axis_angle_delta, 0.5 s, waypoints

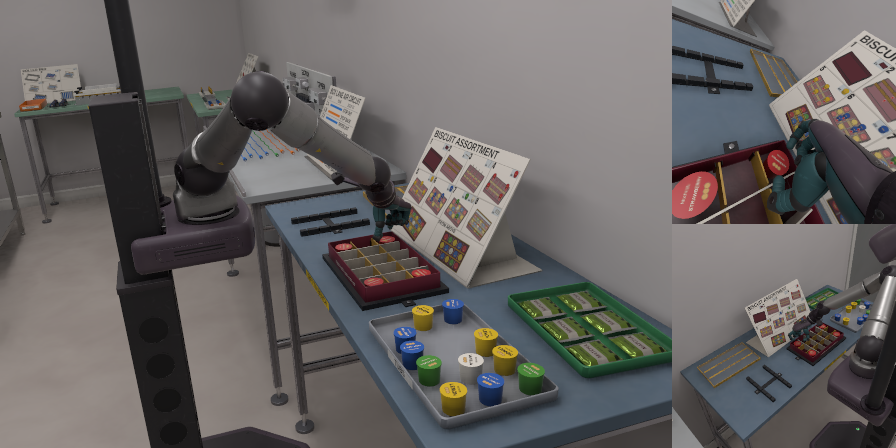R 474 -28 905, -3 15 -99, 72 69 9, 28, tips 17 17 107, 16 76 108, 6 44 65, -10 42 57, -22 41 52. Base. Camera -22 -1389 1460, 25 91 -34, 95 -29 -7

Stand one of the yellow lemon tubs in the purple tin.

position: -3.7 -20.4 2.1; rotation: -0.22 0.04 -0.97 20.3; gripper: 2.7; thumb: 0.0 0.1 0.0; index: 0.0 0.1 0.0; middle: 0.0 0.0 0.9; ring: -0.1 0.0 0.7; little: 0.0 -0.1 0.6
